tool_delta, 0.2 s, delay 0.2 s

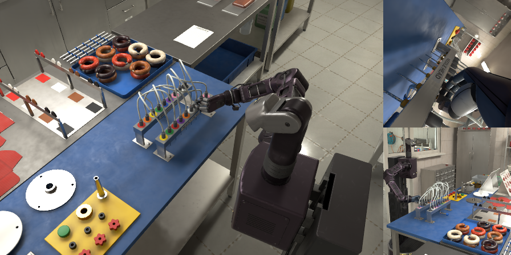R 29 959 1037, -87 21 45, -47 -2 -88, 8, tips 11 27 104, 20 48 105, 5 49 105, -9 36 47, -18 35 43. Base. Camera 1077, 0 73 68, 100 0 0

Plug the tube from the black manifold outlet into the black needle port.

R502498501501501500492t499500500i500499500m501500500r500499500l500500500 B500500500
